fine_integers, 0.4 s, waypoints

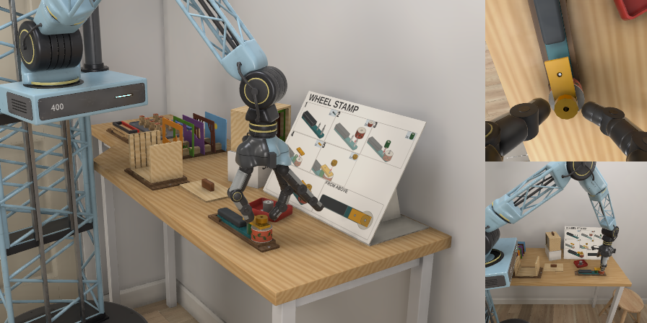R 762 98 78, 0 0 -100, 44 90 -1, 34, tips 0 -30 176, 30 121 160, 0 28 178, -30 123 159. Base. Camera 1678 -856 609, -68 67 -30, 70 71 0
76207,9846,7817,-7112,-30573,82,3435,0,-2980,17604,3034,12133,16003,0,2784,17842,-3034,12270,15887,0,0,0

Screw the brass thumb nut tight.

76207,9820,7523,2877,-31273,-3,1051,0,-2283,17600,3034,12515,15647,0,2043,17845,-3034,12491,15668,60,2,-8
